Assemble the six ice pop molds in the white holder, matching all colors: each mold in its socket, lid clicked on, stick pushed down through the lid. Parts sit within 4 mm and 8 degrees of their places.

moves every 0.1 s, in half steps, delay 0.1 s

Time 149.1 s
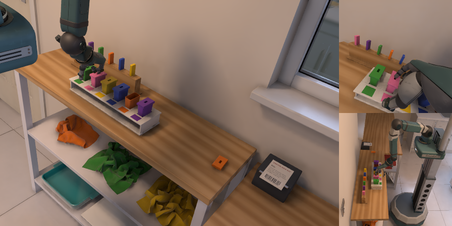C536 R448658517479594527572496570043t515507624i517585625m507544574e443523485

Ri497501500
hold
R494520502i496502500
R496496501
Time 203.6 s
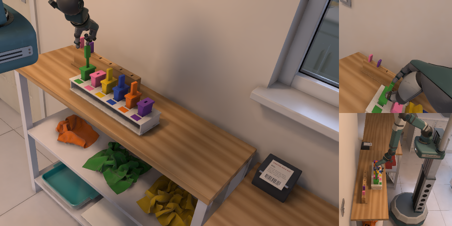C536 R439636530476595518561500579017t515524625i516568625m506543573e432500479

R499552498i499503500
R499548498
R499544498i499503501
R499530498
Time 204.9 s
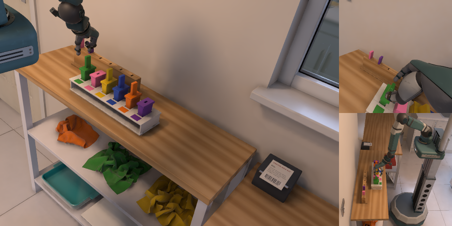C536 R438639535475595518561501579022t515522625i514575626m506543574e431505482

R498514603503498503500
R497524601
R498526599502498501500i500499500
R500524592504498501500
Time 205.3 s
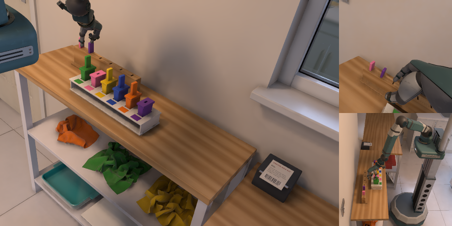C536 R438643557473595518559501580021t515522625i515572626m506543574e429515487

R499522582
R500518563502500501500
R501512544502500501500
R501506523
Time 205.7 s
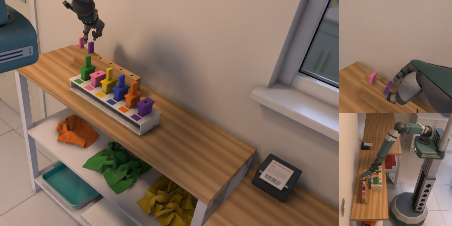C536 R437647572472594519559501581020t515522625i515572626m506543574e428525490

hold
hold
hold
hold
R502512499t500506500i500494500
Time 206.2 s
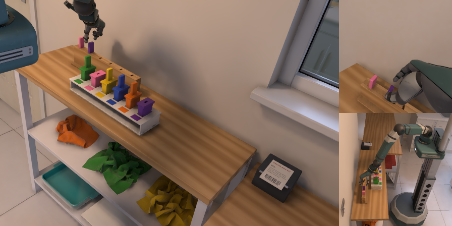C536 R437647574472594520559500581020t515522625i515572626m506543574e428525491

R502522499
R500528500t500506500i500494500
R500524500t500505500i500494500
Rt500505500i500494500
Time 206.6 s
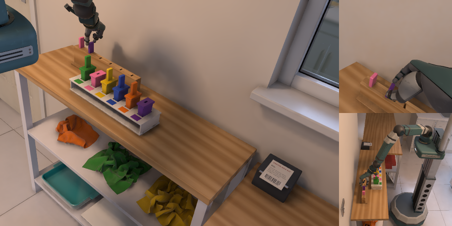C536 R437652574472594520559500581011t515528625i516566626m506543574e428530492

Rt500501499i500497499
Rt500507497i501492497m500500499
R500502500t501514495i502486495m500500497
R500496500t501518494i502484494
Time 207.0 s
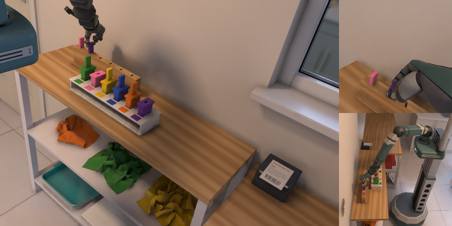C536 R437653574472594520559500581010t515529624i516563625m506543574e429530492

R500466500i502484495m500500497
R500434500t501517495m500500497
R500418500m500500497
R503426497m500500497
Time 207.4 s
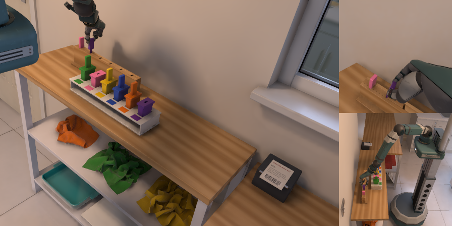C536 R437644574472594520559500581009t515530624i515563625m506543570e428521490

R517454487497500497500
R532484476496500495500t502516495m500500497
R543504468496500493500
R545512468494500493500m500500497
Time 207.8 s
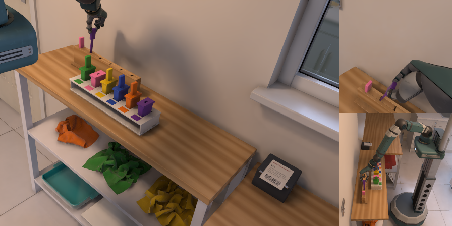C536 R442636571474595519559500581009t515530624i515563625m506544567e431515487

R541520471494500493500
R536518475496500495500m500501498
R522488483497500497500
R513454488
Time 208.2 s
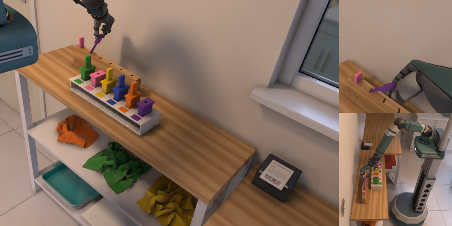C536 R450639565478596516559500581009t515530624i515563625m506544564e434514486

R526442469498500494500
R547450442496500493500
R561468425495502489500
R568486419495502489500
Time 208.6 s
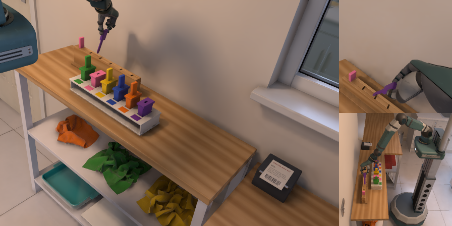C536 R459628555483598514559499581009t515530624i515563625m506545564e438503479

R569498417492500488500
R569498417490498486500
R568500415490498486500
R570500414490498486500
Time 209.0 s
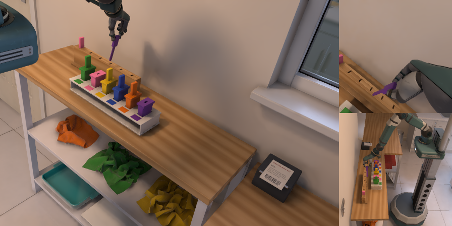C536 R471628539491599509558498581009t515530624i515563625m506545564e445498472

R570502414490498486500
R571500416490500486500
R568500415488500487500
R571500416488500489500
